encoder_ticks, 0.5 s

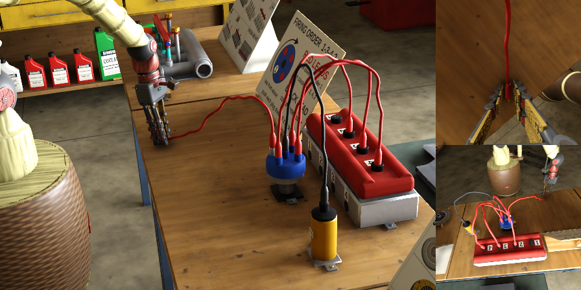R joints -43 -1 83 55 -12 42 -87, 453 338 30, 10 -10 -99, -66 -75 1, 24. Torso joints 264. Camera 213 -1482 951, 19 86 -47, 97 -25 -6
1562,2041,2993,2678,1912,2526,1054,24,264

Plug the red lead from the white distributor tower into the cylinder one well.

1562,2041,2993,2678,1912,2526,1054,0,264
